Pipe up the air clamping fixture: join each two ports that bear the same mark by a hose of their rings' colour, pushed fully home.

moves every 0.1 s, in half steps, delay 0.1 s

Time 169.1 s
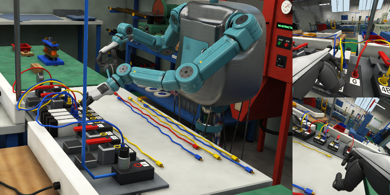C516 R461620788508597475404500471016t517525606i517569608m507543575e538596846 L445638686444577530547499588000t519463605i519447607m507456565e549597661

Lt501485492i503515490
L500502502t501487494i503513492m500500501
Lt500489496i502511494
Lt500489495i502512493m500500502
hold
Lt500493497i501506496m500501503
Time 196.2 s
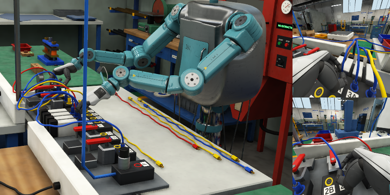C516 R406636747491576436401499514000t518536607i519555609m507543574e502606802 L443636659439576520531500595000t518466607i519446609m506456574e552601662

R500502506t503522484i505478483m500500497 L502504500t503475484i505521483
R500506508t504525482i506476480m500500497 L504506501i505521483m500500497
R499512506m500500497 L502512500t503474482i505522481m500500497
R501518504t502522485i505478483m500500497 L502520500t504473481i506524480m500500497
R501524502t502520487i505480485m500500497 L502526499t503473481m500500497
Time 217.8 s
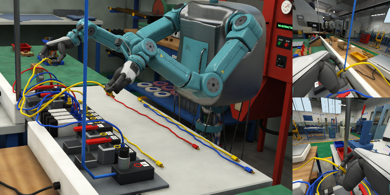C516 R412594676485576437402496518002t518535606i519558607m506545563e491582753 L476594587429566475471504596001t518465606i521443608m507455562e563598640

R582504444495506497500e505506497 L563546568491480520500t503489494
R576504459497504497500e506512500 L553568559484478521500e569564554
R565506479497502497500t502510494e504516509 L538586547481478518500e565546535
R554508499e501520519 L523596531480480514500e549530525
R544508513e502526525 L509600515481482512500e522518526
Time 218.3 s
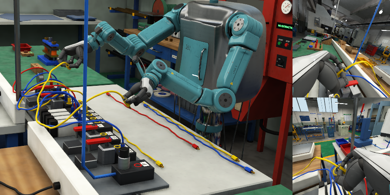C516 R432595665485574435403500523002t518535606i519558607m506545563e493585753 L490609601425548455453508588002t519466606i521443608m507455562e580615652

R542508521 L496598507481484510500e499512529
R546510524 L486586499484486506500e478500521
R551510525 L473568485486490505500
R551510527 L463548474493494502500
R547510524 L458530471498498501500
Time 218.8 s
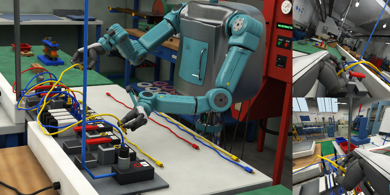C516 R443597670485574434403500522002t518535606i519558607m506545563e495593760 L487629600428536440442517580002t519466606i521443608m507455562e578616657

R536508519 L464516472
R526506513 L474508479
R516504508 L485504488
L493502494
L497502497
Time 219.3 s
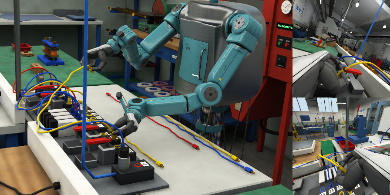C516 R452599675485574434403500522002t518535606i519558607m506545563e498599764 L479634594429535439441517579002t519466606i521443608m507455562e568611656

R500500500
L500500500
hold
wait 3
L507510498
L511520497502498500500
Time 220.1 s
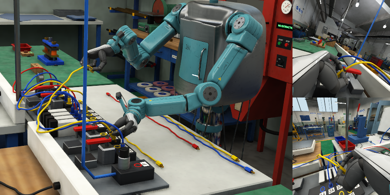C516 R452599675485574435403500522002t518535606i519558607m506545563e498599764 L479634594429535439441517579002t519466606i521443608m507455562e567610656

L509522498
L504516501
L502514500
L504514501
hold
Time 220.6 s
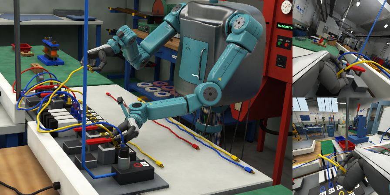C516 R452599675485574435403500522002t518535606i519558607m506545563e498599764 L481639593429535439441517579002t520466606i521443608m507455562e567611657

hold
L502506500
L502506500500500500500
hold
hold
Lt500490496i499509495
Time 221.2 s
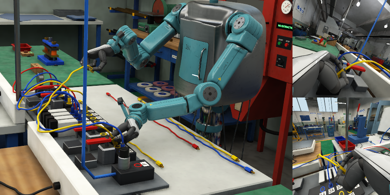C516 R452599675485574435403500522002t519535606i519558607m506545563e498599764 L481639593429535439441516579002t520466606i521443608m507455562e567611657

L504504501502500500500t500492496i499508495
L508504502508500502500t500493497i500507496
L511502505513500505500t500494497i501506497
L513502505515500506500
L515502506515500506500t499495498i501506497
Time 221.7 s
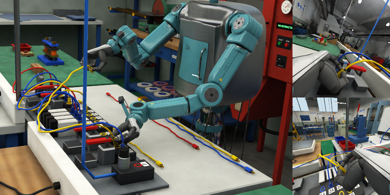C516 R452599675485574435403500522002t519535606i519558607m506545563e498599764 L481639594428536441440512579002t521466607i518442609m507455562e569612657

L515502506515500506500
L513502505511500505500i501505497
Lt498495497
L503502503502500500500m500500501
L503502503502500500500
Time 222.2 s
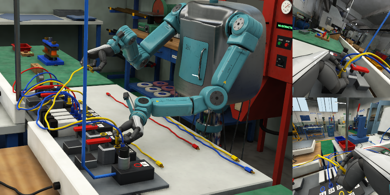C516 R452599675485574435402500522002t519535606i519558607m506545563e498599764 L484639595426539444440501580003t520466607i518442609m507455562e573614657

hold
L502502500
hold
hold
hold
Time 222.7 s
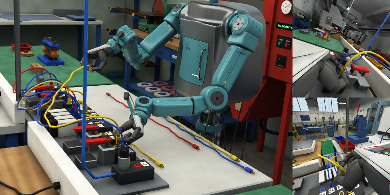C516 R452599675485574435403500522002t519535606i519558607m506545563e498599764 L484639595426539445440500580003t520466607i518442609m507455563e574614657

hold
hold
L500504502t498494497i501507496m500500502
L498504501t499488494i502512493
L497508503t500482489i504517488
L497512503t500481489i504518488m500500499
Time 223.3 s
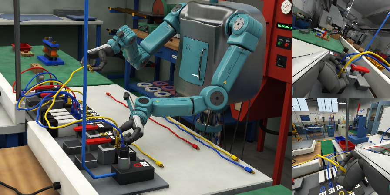C516 R452599675485574435403500522002t519535606i519558607m506545563e498599764 L484639595426539445440500580003t520466607i518442609m507455565e573614657

L497516503
L499518504m500500498
L501520504i504518487
L501518504
hold
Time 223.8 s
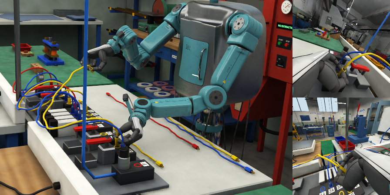C516 R452599675485574435403500522002t519535606i519558607m506545563e498599764 L483640595426538444440500580002t520466607i519442609m507455563e572614657

hold
hold
L501506502t500490495i502510494
Rt501509496i501491496 L500500500503498497500t500499500i500501500
L498494500509494490500t500501500i500499500
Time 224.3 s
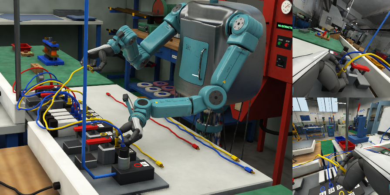C516 R452599675485574435403500522002t519535606i519558607m506545563e498599764 L483640595426539445440500580002t520466607i519442609m507455563e572614657

L498488500517488482500t500502500i500498500
L497486497522486479500t500503500i500498500
L497486497522486477500t500503500i499497500
L497488497523486475500t499505499i499495499m500501504
L496486499522484477500t498504500m500502507
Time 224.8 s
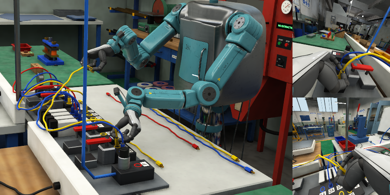C516 R452599675485574435403500522002t518534607i519558607m506545563e498599764 L483639594441559446432499573007t519469607i518439609m507455563e565610659

L496488499522484477500t499501500i500498499m500502507
L496488499520486476500t499498500m500500506
L498492500514492485500m500499505
hold
hold
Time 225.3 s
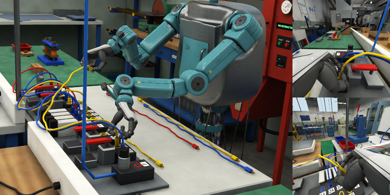C516 R452599675485574435403500522002t518534607i519558607m506545563e498599764 L483637594458577451424500565009t518470607i518436608m507457573e553600658

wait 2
L499500498t500498500i500503500
Lt500496500i501505500
L499498498i501505500
Lt500497500i501505500
Lt500498500i500505500
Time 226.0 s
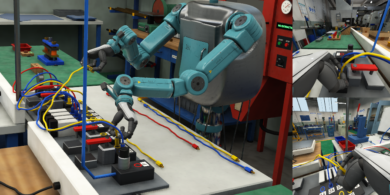C516 R452599675485574435403500522002t518534607i519558607m506545563e498599764 L483637594458577451424500565005t518468607i518439608m507456574e553600658

L500502500t500498500i500505500
Lt500498500i500505500
Lt500497500i501505500
L502500500t500497500i500501500
L503502503t500496499
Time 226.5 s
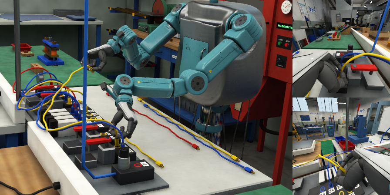C516 R452599675485574435403500522002t518534607i519558607m506545563e498599764 L483636594458576451424500565000t518464607i519446609m507456574e552600658

L505506503t500496497i501506496
L505510503t501489493i503513492m500500497
L503516503t502482488i504520486
L502522500t503476483i506524481m500500497
L502528500t503475482i506524480m500500497
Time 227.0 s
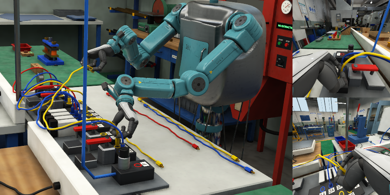C516 R452599675485574435403500522002t518534607i519558607m506545563e498599764 L484637594458576451424500565000t518464606i519446608m507456572e553601658

L502530500t503476484i505523482m500500497
L503532503m500500497
L503534503m500500497
L504534501i505523484m500500497
Rt501510494 L506534501m500500497
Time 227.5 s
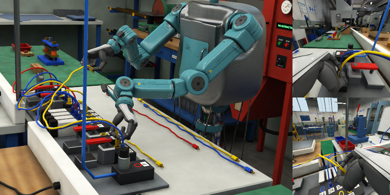C516 R452599676485574434403500522002t518534607i519558607m506545563e498599764 L483638594457575450425500566000t519463604i520447606m507456568e553600658

Lm500500497
hold
Lm500499498
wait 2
L504518501
L502510500
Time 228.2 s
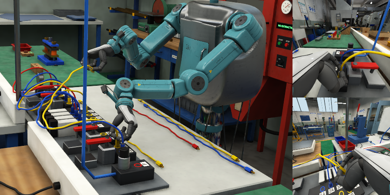C516 R452599676485574434403500522002t519535606i519558607m506545563e498599764 L483639594457576451425500566000t519463603i519447606m507455563e553600658

L500504500
L498500500
L498500500
hold
hold
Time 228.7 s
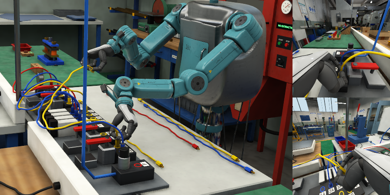C516 R452599675485574435403500522002t519535606i519558607m506545563e498599764 L483638594458577451424500565000t519463605i519447607m507455563e552600658

hold
Lt501484490i503515489m500501502
Lt500498498i500499497m499501506
Lt499508501i498486500m500503509
Lt499511502i498484501m500501508
Lt499514505i498486502m500500502
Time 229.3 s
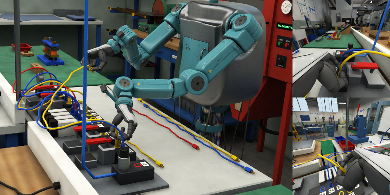C516 R452599675485574435403500522002t519535606i519558607m506545563e498599764 L483639594458577451424500565003t518466605i518439606m507458570e552600658

Lt499507501i499495501m500499503
Lt500502500
Lt500499499i500501500
Li500501500
L502498500
L508490508
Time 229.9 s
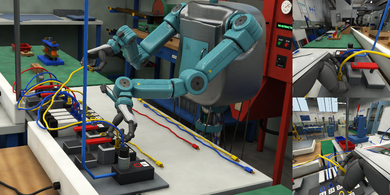C516 R452599675485574435403500522002t519535606i519558607m506545563e498599764 L483639594458577451424500565016t517475607i517431608m507457574e552599658

L515480516
L521470522e526526502
L527464525
L530454528
L533440531
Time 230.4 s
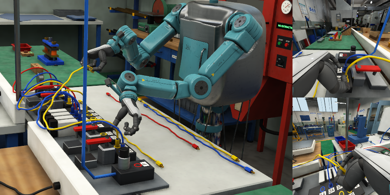C516 R452599675485574435402500522002t519535606i519558607m506545563e498599764 L487633598458576451424500566016t517475607i517431608m507457574e557605659

R500502500500502500500 L535430534
L537426532500502500500
R500502498500502500500 L548436522503514497500
R500502500500504500500 L558452508506526493500
R500502498 L561470497506534493500e566526469
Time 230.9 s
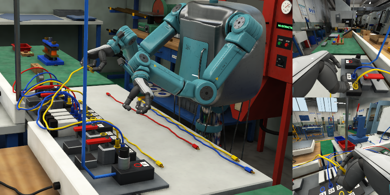C516 R452600675484574435403500523002t519535606i519558607m506545563e498599764 L497616606456577454427500569016t517475607i517431608m507457574e564610660

R500504498500502500500 L558484492506536493500
R498504500498502500500 L555494487504538493500
L551498486504538491500
R500502500500502502500 L551500486504536491500
R500502500500504502500 L551500484504536491500
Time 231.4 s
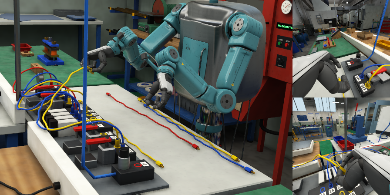C516 R452600675483574435403501526002t519535606i519558607m506545563e499599763 L512612605449582473454500589016t517475607i517431608m507457574e582616653

L550502484502538492500
R500500500500502500500 L548504483502538492500e576496470
R498502500500502500500 L548506483502536490500
L548504481502536490500
R500502500500502500500 L548504483500536492500
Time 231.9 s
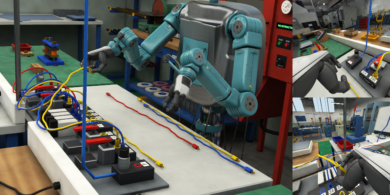C516 R452601675481574435404500528002t519535606i519558607m506545563e500600763 L525613601451587493486500599016t517475607i517431608m507457574e601616646

R500502500 L548506483500536492500
R500502500498504500500 L548506483501538490500
R499502498 L548506483501538490500
R500502498500502500500 L546506483498536491500
R500502500500502502500 L546506483498536493500
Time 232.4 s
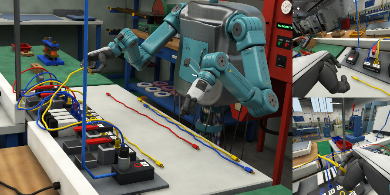C516 R451601675480573435405501530002t519535606i519558607m506545563e500600762 L538614597458591508520500598016t517475607i517431608m507457574e619612641

R500502500500504502500 L546508483498538491500
R498504500 L546508483496538491500
R499504498500502500500 L544510480496536493500
R498504500498504500500e496498501 L542510480496536493500
Re498498500 L540510481496536493500
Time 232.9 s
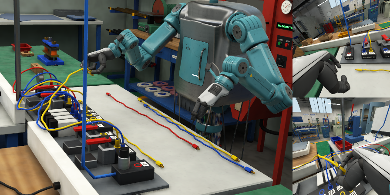C516 R451602675478573435405500532002t519535606i519558607m506545563e501600762 L550616593470594518551500586016t517475607i517431608m507457574e633605639

R500502500500504500500 L540510481494536492500
R500504498500504500500 L537510483494534492500
L533510484493530494500
R498502500500502500500 L524508487495524497500
L517506492497516497500
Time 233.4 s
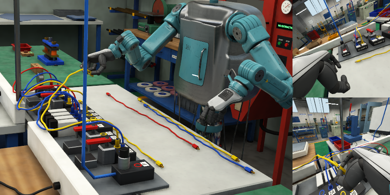C516 R451603674476572435406500535002t519535606i519558607m506545563e501600761 L561619588482596520575500566016t517475607i517431608m507457574e639600636

Rt500510495 L509504496499508498500
R500500500
hold
L500500500
hold
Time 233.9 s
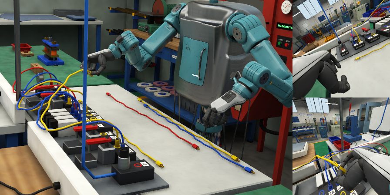C516 R451603674475573436407500536002t518535606i519558607m506545563e501600761 L563620587484597520580500560016t517475607i517431608m507457574e640598636

hold
R499500504 L498500501 B500501501
R495500511500502502500 L490500506500502500500 B500502503
R491500520500504502500 L483500510500504500500 B500504506
R486500530500504500500 L476500515500504500500 B500506509
R484500537500504500500 L468500519500504500500 B500508512
R480502547500506500500 L459500523500506500500 B501510514
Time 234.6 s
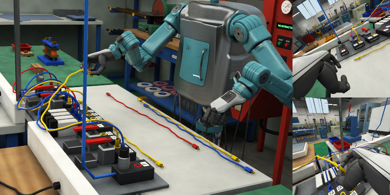C516 R450603675475572436407500536002t518535606i519558607m506545563e501601761 L563620587485597520580500560016t517475607i517431608m507457574e642598634

R476500556500508500500e490506541 L454500528500508500500 B501512517
R472500561500508500500e486506546 L449500532502508500500 B500513519
R471500567500508500500e489506551 L444500535502508500500 B500514520
R472500571500510500500e491508551 L441500537500508500500 B501515521
R467500572500510500500 L439500536500510502500 B501515522
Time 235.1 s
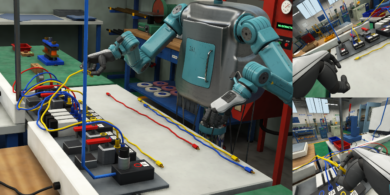C516 R451603674475572435407500536002t518535606i519558607m506545563e500603760 L563620587485597521580500560016t517475607i517431608m507457574e646599628

R467502572500510500500 L437502536500510502500 B500515523
R469498575500510500500 L439498538500510500500 B500515523
R471500573500510500500 L441498539500508500500 B500515522
R470500569500508500500e492498556 L442500535500508500500 B501514521
R470500563500508500500 L446502534500508500500 B501513519
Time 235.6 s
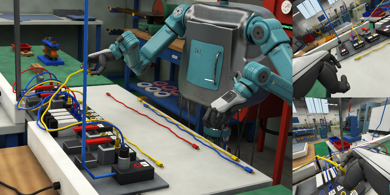C516 R451603674475572435407500536002t518535606i519558607m506545563e500605759 L563619587485597520580500560016t517475607i517431608m507457574e650600621

R473500559500508500500 L451500531500508500500 B500512517
R479500552500506500500 L458500527501508502500 B500511516
R483500543500504500500 L466498520 B500509513
R483500533500504500500 L471500515500504500500 B500507510
R488500524500504500500 L478500513 B500505507
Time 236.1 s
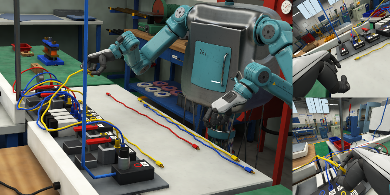C516 R451603674475572435407500536002t518535606i519558607m506545563e500605759 L563620587484597521580500560016t517475607i517431608m507457574e652602617

R494500515 L487500509500502500500 B501503505
R498500510 L493500504
R496502509 L492500506500502500500 B501501502
R493500519500502500500 L487500511 B501503505
R493500527500504500500e496494524 L482500516500504500500 B501505508
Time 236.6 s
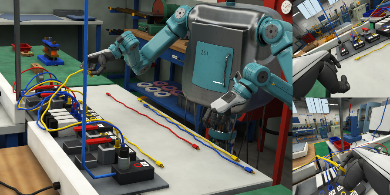C516 R451603674475572435407500536002t518535606i519558607m506545563e500604759 L563620587484597521580500560016t517475607i517431608m507457574e652602616

R491498535500506500500 L477500517500504500500 B502507511
R486500546500506500500 L469500523500506500500 B503509513
R482500555500506500500 L462500530500506500500 B504511516
R480500561500508500500 L457500532500508500500 B505512518
R481500567500508500500 L454500536500508500500 B505512520
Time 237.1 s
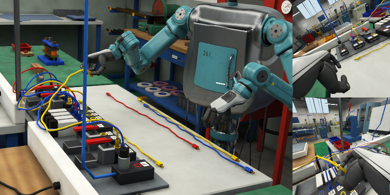C516 R451603675475572435407500536002t518535606i519558607m506545563e500603760 L563620587485597520580500560016t517475607i517431608m507457574e652604614

R479502573500508500500e504484565 L451500539500508500500 B505513521
R478500577500508500500e505480569 L450500543500510500500 B505514522
R478498577502510500500e508478568 L448500543500510500500 B505514522
R477500577500510500500e510478566 L448500541501508502500 B505514523
R477500577500510500500 L448500541500508502500 B505514522
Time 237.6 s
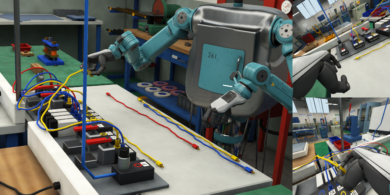C516 R451603674475572435407500536002t518535606i519558607m506545563e501599761 L563620587485597520580500560016t517475607i517431608m507457574e652606610

R477500575500510500500 L450500541500510500500 B505514521
R480498569500508500500 L453500538500510500500 B504513520
R482500564500508500500 L456500534500508500500 B504512519
R483500558502508500500 L461500531500506500500 B504510517
R485502550500506500500e519488538 L466500527500506500500 B504509515
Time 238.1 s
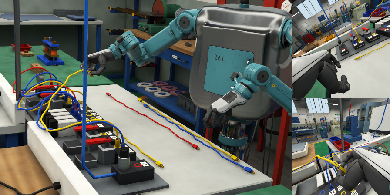C516 R451603674475572435407500536002t518535606i519558607m506545563e504595762 L564620587484597520580500560016t517475607i517431608m507457574e652608608

R486502540500504500500 L472500522 B503508512
R490500531500504500500 L479500517500504500500 B502506509
R495500521 L486500513 B501504506
R497500512 L492500506
hold
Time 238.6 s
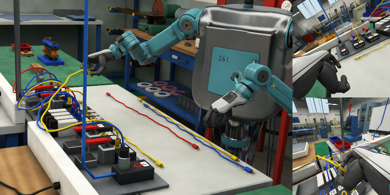C516 R451603673475572435407500536002t518535606i519558607m506545563e508593762 L564620587485597520580500560016t517475607i517431608m507457574e652609607

R500500502
hold
hold
R502500500500502500500
R506502501496514501500 L500500500
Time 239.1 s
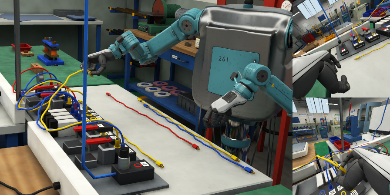C516 R451603674475572435407500536002t518535606i519558607m506545563e508593762 L563620587485597520580500560016t517475607i517431608m507457574e652609607

R512504503493528504500
R516504504490534506500
R516504504490534506500
R515506506492534506500e507530465
R515508506492536506500e506528460
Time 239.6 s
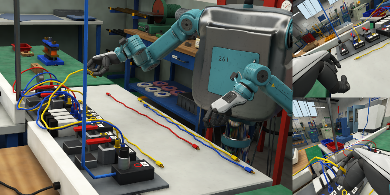C516 R453604675461568438415500553002t518535606i519558607m506545563e511600756 L564620587485597520580500560016t517475607i517431608m507457574e652609607

R516510504492536508500
R514514501493534511500
R514520501495534511500
R514526501495534513500e532538454
R514536501496532516500e547544454
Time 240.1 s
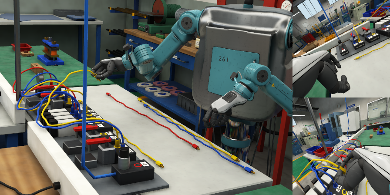C516 R456607677436559451438499579002t518535606i519558607m506545563e514608745 L563620587485597520580500560016t517475607i517431608m507457574e652609607

R516544502499530518500e559544455
R515552500501530521500e569542456
R513560499503528521500e574538453
R507570496505526522500e573534448
R500572494507524522500e562526443
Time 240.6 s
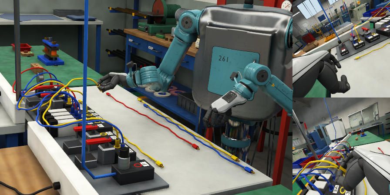C516 R459618678416546471463491593002t518535606i519558607m506545563e529619733 L563620587485597520580500560016t517475607i517431608m507457574e652609607

R481562487508520518500e528512445
R463550484505514512500
R452534484
R452520486500502502500
R464510489
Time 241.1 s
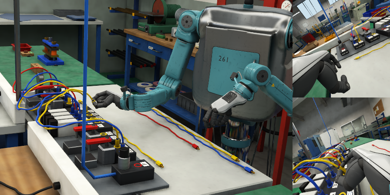C516 R454632675407536487479483596002t517535606i519558607m506545563e535622720 L563620587485597520580500560016t517475607i517431608m507457574e652609607

R475506492e494496484
R486502497e501498490
R494500499
hold
hold
